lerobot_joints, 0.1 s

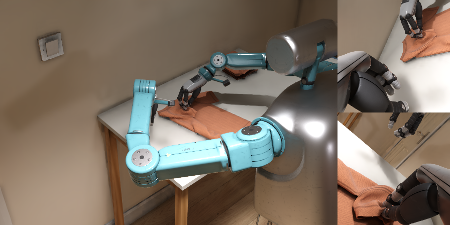R joints 87 21 -81 66 117 -44 -55, 623 11 36, 6 32 -95, 18 93 32, 0, tips 15 39 125, 22 49 125, 4 48 126. L joints 86 59 -62 107 81 -67 4, 562 234 122, 0 0 -100, -75 66 0, 23, tips 15 -28 124, 21 -66 125, 4 -66 125. Torso joints 180. Base. Camera -419 1008 1097, 60 -52 -60, -66 -75 0
{"right_j1.pos": 87.3, "right_j2.pos": 21.1, "right_j3.pos": -81.0, "right_j4.pos": 65.7, "right_j5.pos": 117.4, "right_j6.pos": -44.4, "right_j7.pos": -55.3, "right_grip.pos": 0, "right_thumb_x.pos": 14.7, "right_thumb_y.pos": 38.7, "right_thumb_z.pos": 125.1, "right_index_x.pos": 21.8, "right_index_y.pos": 49.1, "right_index_z.pos": 125.3, "right_middle_x.pos": 3.6, "right_middle_y.pos": 47.9, "right_middle_z.pos": 125.6, "left_j1.pos": 85.6, "left_j2.pos": 58.9, "left_j3.pos": -61.9, "left_j4.pos": 107.2, "left_j5.pos": 81.2, "left_j6.pos": -67.1, "left_j7.pos": 4.3, "left_grip.pos": 24, "left_thumb_x.pos": 15.0, "left_thumb_y.pos": -28.2, "left_thumb_z.pos": 124.2, "left_index_x.pos": 20.9, "left_index_y.pos": -65.8, "left_index_z.pos": 125.0, "left_middle_x.pos": 3.7, "left_middle_y.pos": -65.8, "left_middle_z.pos": 125.0, "t1.pos": 180.1, "forward.pos": 0.0, "left.pos": 0.0, "turn_left.pos": 0.0}

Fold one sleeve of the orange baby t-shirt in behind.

{"right_j1.pos": 90.4, "right_j2.pos": 20.3, "right_j3.pos": -82.9, "right_j4.pos": 67.2, "right_j5.pos": 115.3, "right_j6.pos": -44.8, "right_j7.pos": -50.1, "right_grip.pos": 0, "right_thumb_x.pos": 20.9, "right_thumb_y.pos": 80.4, "right_thumb_z.pos": 101.8, "right_index_x.pos": 17.3, "right_index_y.pos": 22.4, "right_index_z.pos": 110.0, "right_middle_x.pos": 5.7, "right_middle_y.pos": 33.3, "right_middle_z.pos": 116.4, "left_j1.pos": 85.6, "left_j2.pos": 58.9, "left_j3.pos": -61.9, "left_j4.pos": 107.1, "left_j5.pos": 81.2, "left_j6.pos": -67.0, "left_j7.pos": 4.3, "left_grip.pos": 24, "left_thumb_x.pos": 15.0, "left_thumb_y.pos": -28.3, "left_thumb_z.pos": 124.2, "left_index_x.pos": 20.9, "left_index_y.pos": -66.5, "left_index_z.pos": 125.0, "left_middle_x.pos": 4.3, "left_middle_y.pos": -66.1, "left_middle_z.pos": 124.9, "t1.pos": 180.1, "forward.pos": -0.1, "left.pos": -0.1, "turn_left.pos": 0.0}
